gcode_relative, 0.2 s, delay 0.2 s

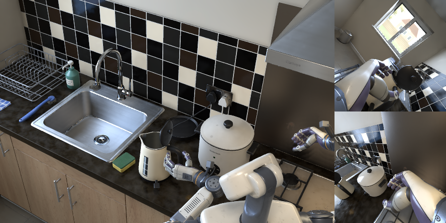R 489 -306 357, 23 67 -71, 95 -33 0, 40, tips 15 19 124, 21 74 125, 4 74 125, -12 75 122, -28 77 110. L 602 143 225, 99 13 -3, 13 -99 0, 53, tips 15 -12 125, 21 -81 126, 4 -80 125, -12 -80 122, -28 -81 109. Base. Camera -681 345 1479, 78 -10 -62, -11 -99 2

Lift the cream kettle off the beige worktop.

T2 G91 G1 X7.1 Y-13.2 Z-35.0 A-0.1 B1.2 C2.9 S43.2
T2 M100 (thumb) 0.0 -2.1 -0.5
T2 M100 (index) 0.0 1.6 -0.5
